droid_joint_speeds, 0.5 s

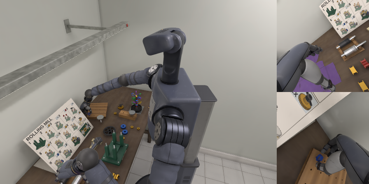R joints 54 41 -71 45 61 -47 12, 616 -455 52, -27 -13 -95, 96 -9 -26, 16, tips 15 25 125, 15 69 125, 7 43 74, -10 40 66, -21 39 59. L joints 15 42 -10 131 43 -91 19, 455 239 289, 0 0 -100, -95 30 0, 96, tips 15 12 123, 21 -106 124, 4 -106 125, -13 -107 122, -28 -104 102. Torso joints 844. Base. Camera 190 622 981, -1 -84 -55, -100 0 1

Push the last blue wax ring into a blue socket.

[-0.01, -0.02, 0.00, -0.03, 0.00, 0.02, -0.01, 0.88, 0.000, 0.011, 0.000, -0.002, -0.007, 0.000, 0.000, 0.000, 0.000, 0.000, 0.000, 0.000, 0.000, 0.000, 0.000, 0.00, 0.00, 0.00, 0.00, 0.00, 0.00, 0.00, 0.00, 0.000, 0.000, 0.000, 0.000, 0.000, 0.000, 0.000, 0.000, 0.000, 0.000, 0.000, 0.000, 0.000, 0.000, 0.000, 0.000, 0.000, 0.000, 0.000]
